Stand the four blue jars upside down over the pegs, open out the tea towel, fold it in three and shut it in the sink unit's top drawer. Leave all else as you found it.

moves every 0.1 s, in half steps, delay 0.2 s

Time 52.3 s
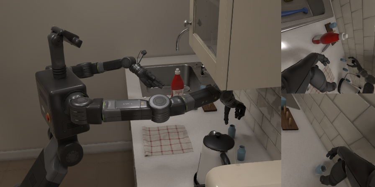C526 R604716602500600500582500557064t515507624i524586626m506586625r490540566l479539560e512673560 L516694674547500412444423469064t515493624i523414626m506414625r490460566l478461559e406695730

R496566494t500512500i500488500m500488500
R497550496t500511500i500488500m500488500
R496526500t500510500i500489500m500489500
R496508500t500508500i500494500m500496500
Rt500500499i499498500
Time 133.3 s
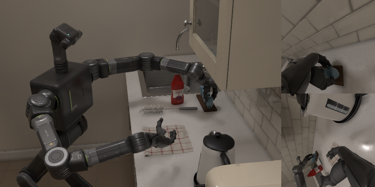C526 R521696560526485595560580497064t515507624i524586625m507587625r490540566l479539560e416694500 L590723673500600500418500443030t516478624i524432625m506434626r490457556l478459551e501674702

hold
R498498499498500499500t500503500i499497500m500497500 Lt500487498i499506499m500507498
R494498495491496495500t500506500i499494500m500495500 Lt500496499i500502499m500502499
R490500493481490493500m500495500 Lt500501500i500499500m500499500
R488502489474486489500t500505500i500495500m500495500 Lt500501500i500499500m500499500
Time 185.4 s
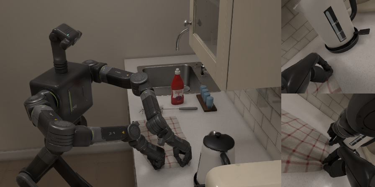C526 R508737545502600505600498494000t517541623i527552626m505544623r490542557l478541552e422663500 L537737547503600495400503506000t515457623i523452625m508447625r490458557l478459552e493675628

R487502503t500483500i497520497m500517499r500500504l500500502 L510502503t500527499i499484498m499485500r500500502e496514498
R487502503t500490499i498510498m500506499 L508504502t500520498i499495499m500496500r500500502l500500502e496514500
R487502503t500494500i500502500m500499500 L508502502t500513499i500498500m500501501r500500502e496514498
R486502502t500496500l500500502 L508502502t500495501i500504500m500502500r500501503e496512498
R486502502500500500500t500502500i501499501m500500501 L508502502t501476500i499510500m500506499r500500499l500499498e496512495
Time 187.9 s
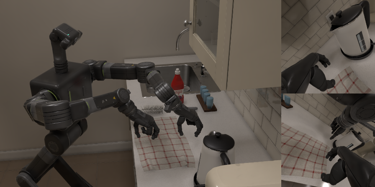C526 R497706561500600501599500488049t515515624i524579625m506579625r490540566l479539559e420644505 L545706562501600499401501512048t515485624i523421625m506421625r490460566l479461559e500665643

R499496502
hold
hold
hold
hold
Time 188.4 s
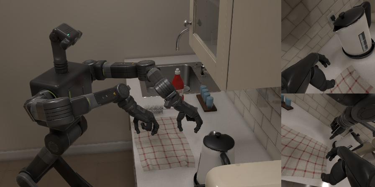C526 R497703563500600500599500487049t515515624i524579625m506579625r490540566l479539559e421642506 L545703564500600501401500512049t515485624i523421625m506421625r490460566l479461559e501664644

hold
B496504495
B489510487
B482517478
B475524470
B468530462
B463536454
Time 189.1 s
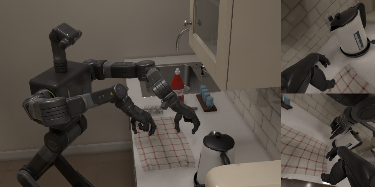C526 R493703564500600501599500484049t515515624i524579625m506579625r490540566l479539559e415642511 L541703563500600501401500516049t515485624i523421625m506421625r490460566l479461559e499663646

B459540449
B456544445
B454546443
L501498503 B453547441
B453547441
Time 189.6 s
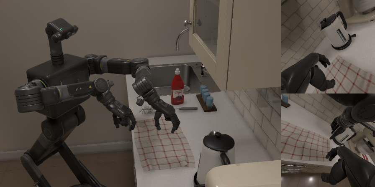C526 R471703576500600500594500467049t515515624i524579625m506579625r490540566l479539559e385642537 L518703567501600500406500533049t515485624i523421625m506421625r490460566l479461559e492663655

B454546443
B456544445
B460540450
B464535455
B469529462
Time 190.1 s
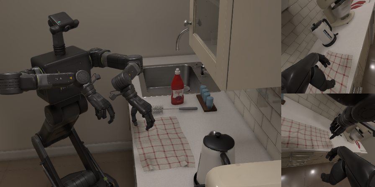C526 R447703595500600500585500447049t515515624i524579625m506579625r490540566l479539559e355642576 L491703577501600500415500553049t515485624i523421625m506421625r490460566l479461559e485664667

B476523470
B483517479
B490510488
hold
hold
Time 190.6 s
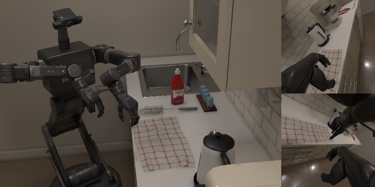C526 R435703610500600500577500436049t515515624i524579625m506579625r490540566l479539559e341642602 L476702585501600500423501564049t515485624i523421625m506421625r490460566l479461559e482664675

hold
hold
hold
hold
hold
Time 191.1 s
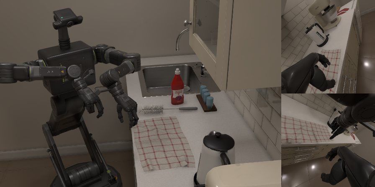C526 R435703609500600500576500435049t515515624i524579625m506579625r490540566l479539559e340642603 L476703584501600500424500564049t515485624i523421625m506421625r490460566l479461559e482664676

hold
hold
hold
Rt500496500i500504500m500504500 L525502526500504500500t500504500i500496500m500496500
R504498506500502500500 L551508550499510502500t500505500m500495500
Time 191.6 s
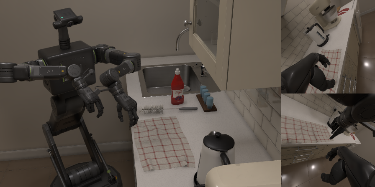C526 R435703610500600500576500436049t515515624i524579625m506579625r490540566l479539559e340642603 L476703585501600500423500564049t515485624i523421625m506421625r490460566l479461559e482664676

R528504521501510498500t500496500m500504500 L571512568497514501500
R553512533502518496500 L576512575497516501500
R571518545503526495500 L580514577498516504500e573514591
R580520550504530493500 L578514576498516504500e562510590
R582520551503532490500 L578514576499516502500e554514592
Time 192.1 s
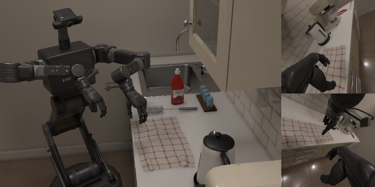C526 R440704613502600501572500430057t515511624i524583625m506583625r490540566l479539559e348642604 L489706597501600499430501571057t515490624i523417625m506417625r490460566l479461559e498667691

R581520552503532490500 L576514577499516502500e546518595
R579520552505532491500 L574514576499514502500e537516591
R581520552505532491500 L576512575499514502500e530514591
R578522549505530491500 L575516574499516502500e523516588
R573518546502528492500e586548546 L576512572499516502500e516512582
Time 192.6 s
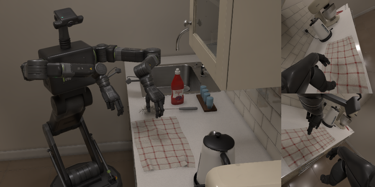C526 R463710626510599503548498412058t515510624i524583625m506584625r490540566l479539559e377644612 L510710617498600497441501581058t515490624i523417625m506417625r490460566l479461559e512671716

R555514537501522494500e568560534 L574514571499516502500e511510575
R537510525503516495500e545554523 L568512566499514502500
R519504512502510496500e527538514 L553508554499512502500
R504500505e509522505 L536506539500508500500
L519504521500504500500
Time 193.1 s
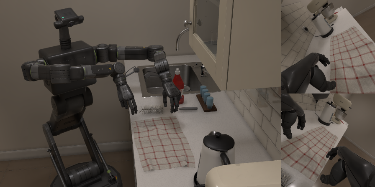C526 R481715637516599503527499404058t515510624i524583625m506584625r490540566l479539559e397655622 L531714637496600497453501588058t515490624i523417625m506417625r490460566l479461559e516674738

L505496507
L499496502
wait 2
R497498501
hold
R494498499 L496496500
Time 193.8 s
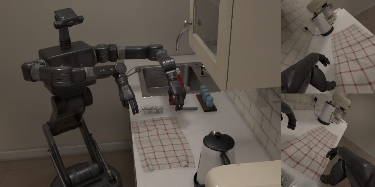C526 R482716638517599503525499403058t515510624i524583625m506584625r490540566l479539559e398658623 L537716642495600497457501590058t515490624i523417625m506417625r490460566l479461559e516675743

L494496499
hold
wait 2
Le500494500
Le500476504
Le500466504
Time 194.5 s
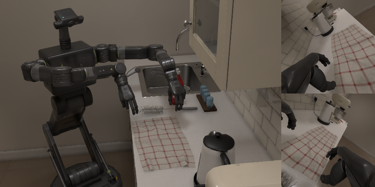C526 R482716638517599503525499403058t515510624i524583625m506584625r490540566l479539559e398658622 L536716642495600497457501590058t515490624i523417625m506417625r490460566l479461559e516675743

Le499462502
Le499458502
Re505502503 Le496460498
Le496464495
Le495462497
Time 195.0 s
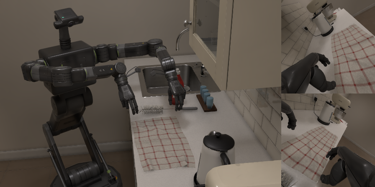C526 R482715638517599503525499403058t515510624i524583625m506584625r490540566l479539559e398658622 L536715642496600496457501590058t515490624i523417625m506417625r490460566l479461559e516666743

Le494462495
Le492458494
Le490456493
Le488456487
Le487456486
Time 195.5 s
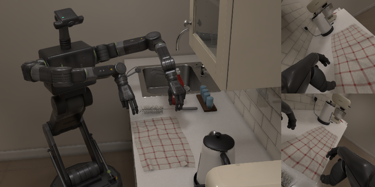C526 R482716638517599503525499403058t515510624i524583625m506584625r490540566l479539559e398658622 L536716642495600497457501590058t515490624i523417625m506417625r490460566l479461559e514655742

Le486456484
L497496501e486460484
Le487466482
hold
hold
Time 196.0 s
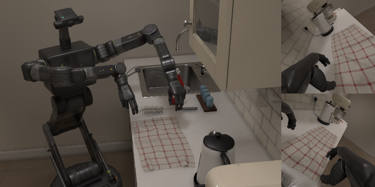C526 R482715638517599503525499403058t515510624i524583625m506584625r490540566l479539559e398658622 L536715642495600496457501590058t515490624i523417625m506417625r490460566l479461559e510643738

hold
R504526502t500506500i500495500m500496500e507536499 L494526508t500494500i500505500m500504500e510522507
R510558503m500495500e513574502 L490558515m500505500e517544515
R512580504t500506500i500495500m500495500e513600505 L489580521t500494500i500505500e522562518
R512582504t500504500i500495500m500495500e509606509 L490582520t500496500i500505500m500505500e520564517
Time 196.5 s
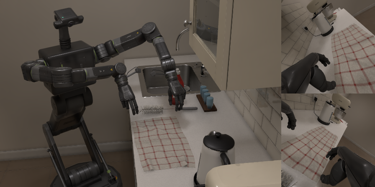C526 R482717638517599503525499403056t515511624i524582625m506583625r490540566l479539559e399661622 L536717643496600497457501590056t515489624i523418625m506417625r490460566l479461559e510642737

R507570504t500504500i500495500m500495500e504588511 L493568514t500496500i500505500m500505500e517554511
R501550503i500495500m500495500 L492548507t500496500i500505500m500505500e510542503
R497524496t500504500i500495500m500495500 L496522500t500496500i500504500m500505500e506530501
R498508495i500495500m500495500 L498506495t500496500i500504500m500505500e503516499
R498504495t500504500i500495500 L501504494t500496500i500504500m500504500e503516495
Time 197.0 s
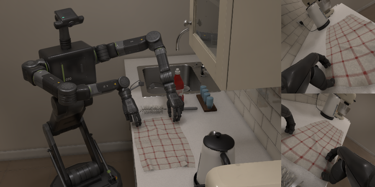C526 R485737638516599503525499403040t515519624i524573625m506574625r490540566l479539559e400683624 L535737647495600497457501590040t515481624i523427625m506426625r490460566l479461559e514656741

R499504493t500504500i500495500m500496501 L501504494t500496500i500504500m500504500e502512496
R500504491t500504500i500495500m500496501 L503504495t500495500i500504500m500504500e502512501
R500504491t500504500i500495500m500497501 L503504495i500504500m500504500e503516499
R499504493t500504500i500495500m500496501 L503504495t500495500i500504500m500504500e502514501
R499504493t500504500i500495500m500497501 L503504495t500495500i500504500m500504501e502512496
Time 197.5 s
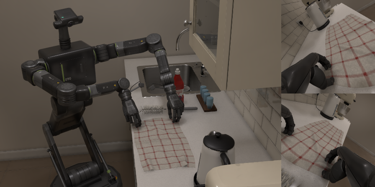C526 R486737637517599503525499403028t515523624i524566625m506567625r490540566l479539559e400684624 L535737645495600497457501590030t515477625i523433625m506433625r490460566l479461559e515660740

R499504493t499505500i500495500m500497501 L503504495t500494500i500504500m500504501e502512496
R499504493t499505500i500495500m500497501 L501504494t500494500i500505500m500504500e502512501
R499504493t499505500i499495500m500497501 L501504494t500494500i500505500m500505500
R500504491t499505500i499495500m500497501 L503504495t500494500i500505500m500505500
R500504491t499505500i500495500m500497501 L501504494t500494499i500505500
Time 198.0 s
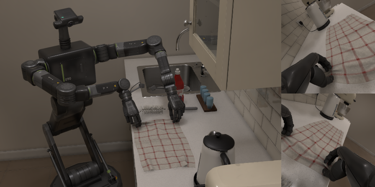C526 R486737635517599503525499403014t516529624i524558625m506559624r490540566l479539559e400684624 L536737643495600496457501590017t515471625i523439625m506440625r490460566l479461559e515663739

R499504493t499505500i500495500m500497501 L501504494t500494499i500505500m500504500
R498504495t499505500i500494499m500497501 Lt500494500i500505500m500504501
Rt499505500i500494499m500497501 Li500506500m500504501
Rt499506500m500497501 Lt500495500i500506499m500504500
Rt499502499m500497501 Lt500492500i500506499m500505500
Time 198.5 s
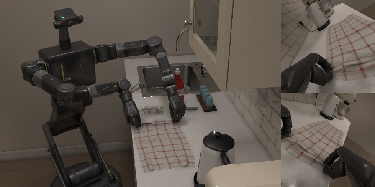C526 R487737633517598503525499403001t516536625i524551626m506552624r490540566l479539559e400684624 L537737642495600496457501590003t515464624i524447626m506447625r490460566l479461559e515663738

Rm500496500 Lt500490497i499504498m500503498
Rt500518494i497492497m500495497r500501499l500500499 Lt502475491i496511496m499510495r500500498l500500498
Rt502532487i495487494m499490493r500500497l500500497 Lt504462482i494516493m498517490r500500497
Rt504542479i493482491m498486490l501500497 Lt505459478i494518491m498518489l501500497
Rr500500497 Lr500500497
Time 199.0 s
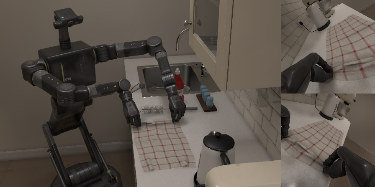C526 R487737633517598503525499403000t516534625i525548625m506548625r490540566l479539559e400684623 L537737641496600496457502590000t515463626i523452625m506450625r490460566l479461559e515663738

Rt505539480i496480490r500500497l501501498 Lr500500497l501499497
R496504498500500500500l501501498
R496504498m498486491r500500497l500500498 Lt506468482i495513493r500500497l500500498
Rr500500497l500500498 Li495513493l500500498
R497498501l500500498 L499500502r500499497l500500498
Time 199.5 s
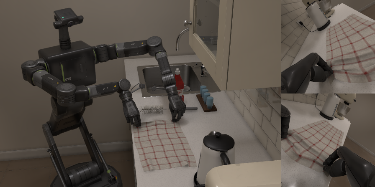C526 R487737633517598503525499403000t517538625i524549625m506548624r491540561l479540555e400684623 L537737642496600496457502590000t514454623i522456623m505453624r491460561l479460554e515663738

R500472509r499501498l500501498 L503472504l500499498
R503440521 L505440507
R504410531r500501498l500501499 L505410512r499499499l500499499
R502398537r500501499l500501499 L503396517r499499499l500499499e494466529
R500394536r500501499e516426517 L499392524e494466530
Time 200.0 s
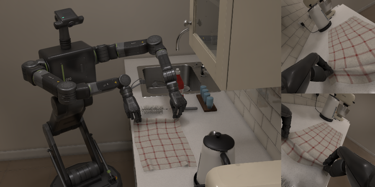C526 R488729636517598503525499403000t517539625i524549625m506548624r490541558l479541552e401681624 L538730642495600497457501590000t515453623i523456624m505453624r491459557l479459552e515662740

R496394534r500501499e512402520 L497394528r500499499e494472530
R495394531r500501499e508398524 L495396531e493476532
R494396533r500502499e505402530 L495394531r500499499e491476531
R494398533e502404537 L494396533
R495402531e497418537 L494402530
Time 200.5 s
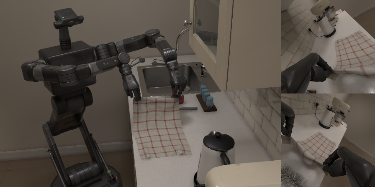C526 R488701645517598503525499403000t517539625i524549625m506548624r490542556l478542551e404660628 L539701650496600496457501590000t515452623i523455624m505453624r490458556l478459551e513654749

R496420525e498436535 L494422524
R495444518e496450529 L496444516
R496468507e497470519 L498468508
R496486503 L496486503
hold
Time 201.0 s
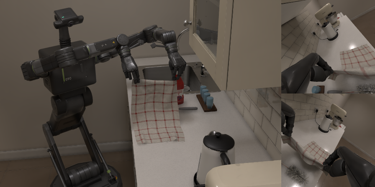C526 R487681652517598503525499403000t517539625i524549625m506548624r490543556l478542551e403639637 L538681656495600496457501590000t515452623i523455624m505453624r490457556l478459551e511648754

hold
hold
hold
hold
hold
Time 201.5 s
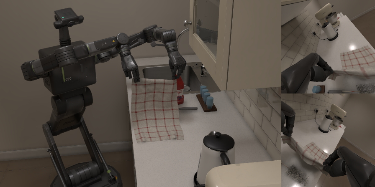C526 R487680652517599503525499403000t517539625i524549625m506548624r490543556l478542551e402638637 L538680656495600497457501590000t515452623i523455624m505453624r490457556l478459551e511648754

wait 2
R498496468 L500494469
R502496434 L502492434
R502502411 L501494413
R503508410 L503500410
R504518412 L504514412
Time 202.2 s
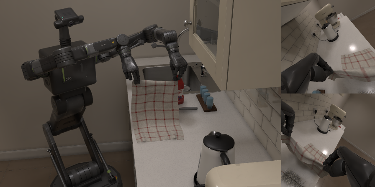C526 R488680643517599503525499403000t517539625i524549625m506548624r490543556l478542551e401639634 L539679647495600497457501590000t515452623i523455624m505453624r490457556l478459551e511646747

R504530417e490524475 L504524417
R504538421e491524478 L504530421
R502540420 L504536421
R502546425496500498500e500546478 L503544423496500498500
R501552427e500556478 L501550427495500497500
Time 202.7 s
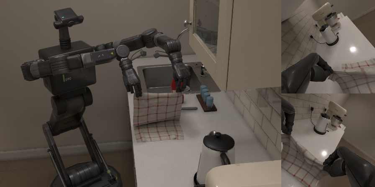C526 R490688620517599503525499403000t517539625i524549625m506548624r490543556l478542551e397645627 L541686624495600497457500590000t515452623i523455624m505453624r490457556l478459551e509645723

R503560432494500499500 L501554431492500498500
R501562436492500498500 L501558436490498497500
R501562440490500497500e504558488 L502562438490498497500
R500562442490500497500 L503562441492500498500
R499562457494500499500 L500562455494500499500
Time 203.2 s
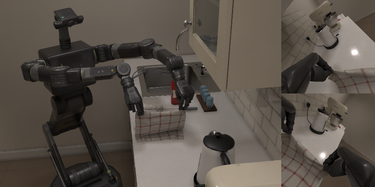C526 R492704600517599499525494403000t516539625i524549625m506548624r490543556l478542551e397657621 L542701604496600492457506590000t515452623i523455624m505453624r490457556l478459551e505655704

R498556481e506548501 L498558481
R495550527503500499500e503544499 L495550527503500499500e519510525
R492542563509500500500 L493542566509500500500e538488562
R491536579511500501500 L492538586509500500500e543486578
R491534579509500500500 L489534584509500500500e535490576
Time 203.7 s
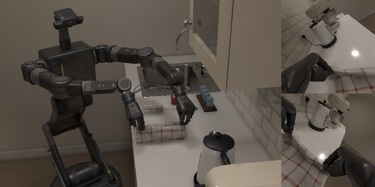C526 R492720596518598497525493404000t516539625i524549625m506548624r490543556l478542551e397671620 L543717600496600491457507590000t515452623i523455624m505453624r490457556l478459551e502665697

R491530567506500501500 L490530573506500501500e527492565
R491524554 L489526562504500500500
R492520543 L493522550
R494522533 L493522539502500501500
R496526516 L495530520
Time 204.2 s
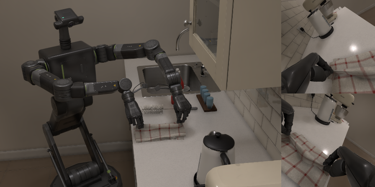C526 R490728615517599503525498403000t516539625i524549625m506548624r490543556l478542551e397675620 L541726620496600496457502590000t515452623i523455624m505453624r490457556l478459551e511661716

R498530499 L497538501
R498532490e497536505 L498540490
R496528489e497536505 L498534490
R496516494 L496518495
L497508501
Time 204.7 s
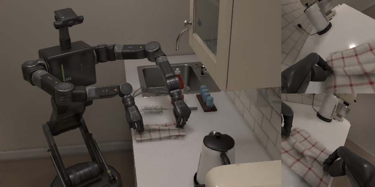C526 R490736617517599503525499403000t516539625i524549625m506548624r490543556l478542551e398681621 L541736622496600497457501590000t515452622i523455624m505453624r490457556l478459551e512665719

hold
hold
hold
R497504501t504537481i493482491m498487492 L496490500
R496504503t502523489i497493497m499498497r499499502l500499501 L495472497
R495504504t499494499i501515501m500518501r500499504l501498505 L495460497
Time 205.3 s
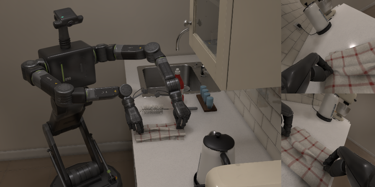C526 R490737616517598503525498403000t516539625i524549625m506548624r490543556l478542551e398683622 L541737622496600496457502590000t515452622i523455624m505453624r490457556l478459551e512666718

R496504507t498472500i501529501m500530502r500496507 L495454497
R494502508t499467500i499532499m500528502r500498508l501499506 L496458498
R494500508t499467499i498526497m500530501r500499505 L496464498e498482499
R494502508t499477498i498511498m500523500r500501503l500499502 L496476498
R495502509t499484498i500502500m500518499l500500502
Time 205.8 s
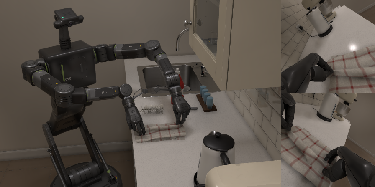C526 R490737617517598503525498403035t516522624i525574627m506571624r490540563l479539556e398683622 L540728621496600497457501590000t515452622i523455624m505453624r490457556l478459551e512662719

R495502509t500493500i500498501m500507500r500500501l500500501 L497496501
R495502509t500511501i500493501m500493501r500500499l500500499
R495500511t501526499i499487500m500484500r500500497l500500497
R495502511t502538494i499482498m500478498
R494502508t502531493i499485497m499481497r500500497l501501497
